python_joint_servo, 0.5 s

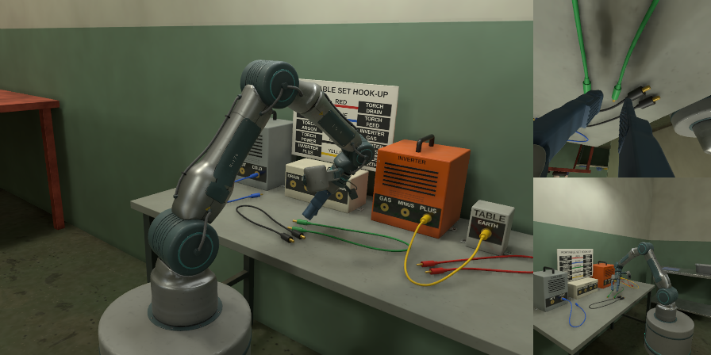R joints 25 28 99 23 77 -131, 493 -112 919, -16 50 -85, -99 -13 11, 31. Torso joints 62. Base. Camera -656 -577 1405, 84 45 -29, 48 -88 2
arm.servo_j([0.439, 0.496, 1.719, 0.408, 1.338, -2.289])
arm.gripper.move(0.031)
torso.move(0.062)
base.move(0.000, 0.000, 0.000)

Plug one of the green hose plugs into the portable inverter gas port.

arm.servo_j([0.400, 0.519, 1.815, 0.445, 1.218, -2.306])
arm.gripper.move(0.028)
